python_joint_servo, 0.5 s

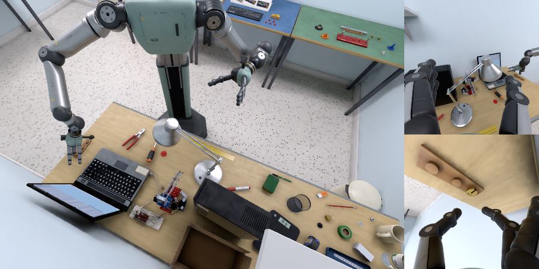R joints 40 67 -65 84 -57 -47 74, 491 -604 74, 19 -51 -84, 94 35 0, 38, tips 0 -29 145, 23 103 129, 0 27 147, -23 101 131. L joints -6 38 39 136 -63 12 152, 482 245 494, 67 -73 -7, -74 -66 -13, 126, tips 0 76 145, 23 -74 147, 0 -74 147, -23 -74 147. Torso joints 822. Base. Camera 997 87 1073, -48 7 -88, 9 100 3
right.servo_j([0.699, 1.176, -1.132, 1.465, -0.994, -0.819, 1.293])
right.gripper.move(0.038)
right.move_thumb(0.000, -0.029, 0.145)
right.move_index(0.023, 0.103, 0.129)
right.move_middle(0.000, 0.027, 0.147)
right.move_ring(-0.023, 0.101, 0.131)
left.servo_j([-0.101, 0.666, 0.680, 2.366, -1.107, 0.201, 2.648])
left.gripper.move(0.126)
left.move_thumb(0.000, 0.076, 0.145)
left.move_index(0.023, -0.074, 0.147)
left.move_middle(0.000, -0.074, 0.147)
left.move_ring(-0.023, -0.074, 0.147)
torso.move(0.822)
base.move(0.000, 0.000, 0.000)

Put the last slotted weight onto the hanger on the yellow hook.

right.servo_j([0.680, 1.153, -1.153, 1.429, -0.922, -0.818, 1.245])
right.move_ring(-0.023, 0.103, 0.129)
